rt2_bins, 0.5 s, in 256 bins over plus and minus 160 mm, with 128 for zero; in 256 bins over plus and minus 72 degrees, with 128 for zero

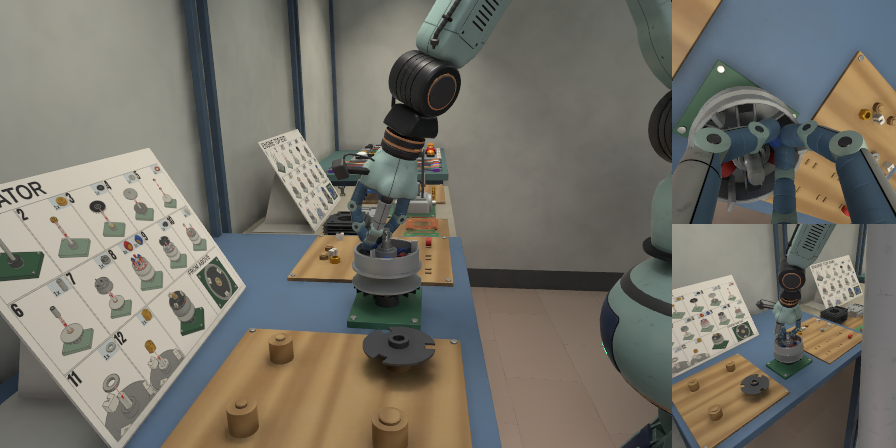R 417 136 111, 37 -2 -93, 41 -89 18, 4, tips 0 -13 146, 4 2 142, -11 7 146. Base. Camera 97 789 342, 48 -83 -27, -87 -49 -4

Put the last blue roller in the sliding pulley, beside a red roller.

0 130 128 123 127 127 127 255 128 128 128 129 128 129 127 127 128 128 128 128
